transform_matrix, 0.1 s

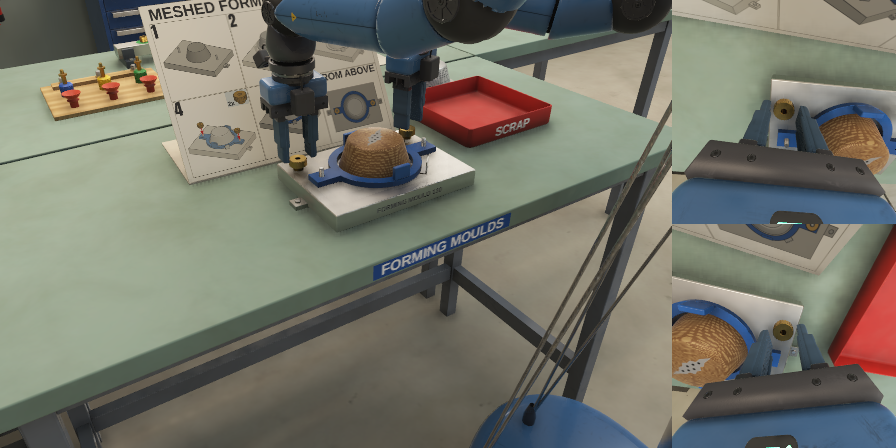R 469 -147 70, 0 0 -100, -10 -99 0, 37. L 579 50 64, 0 0 -100, -56 -83 0, 37. Base. Camera 87 752 478, 43 -72 -55, -86 -50 -2
right matrix: 0.995 -0.100 0.002 0.469 -0.100 -0.995 0.004 -0.147 0.001 -0.004 -1.000 0.070; gripper: 0.037
left matrix: 0.830 -0.558 0.004 0.579 -0.558 -0.830 0.001 0.050 0.003 -0.003 -1.000 0.064; gripper: 0.037
base: 0.000 0.000 0.000

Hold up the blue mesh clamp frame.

right matrix: 0.934 -0.358 0.002 0.444 -0.358 -0.934 0.004 -0.162 0.001 -0.004 -1.000 0.104
left matrix: 0.701 -0.714 0.000 0.574 -0.714 -0.701 0.000 0.040 0.000 0.000 -1.000 0.095
